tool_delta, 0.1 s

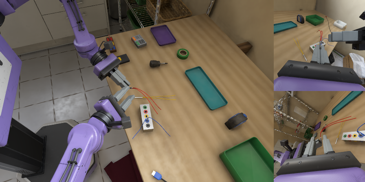R -19 514 310, 50 24 83, 51 70 -50, 26. L -29 544 368, 71 36 -60, -62 -8 -78, 5. Camera 676, 2 85 53, 100 -3 0

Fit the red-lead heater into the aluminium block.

R497499510500500501500 L502504497496503503495
